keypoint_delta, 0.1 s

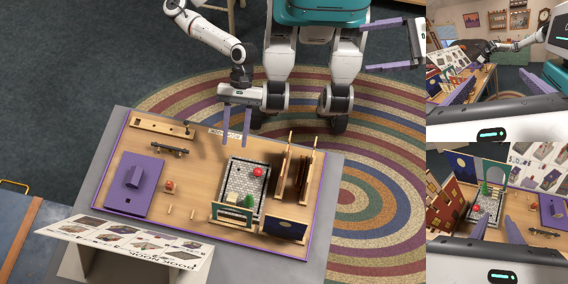R 35 1423 771, -11 70 -70, -99 0 16, 45. L 413 1254 978, -98 21 1, -1 -7 100, 128. Base. Camera 1550, -2 88 48, 100 2 0

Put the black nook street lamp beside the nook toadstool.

R468494531470500498482500513 L500500500
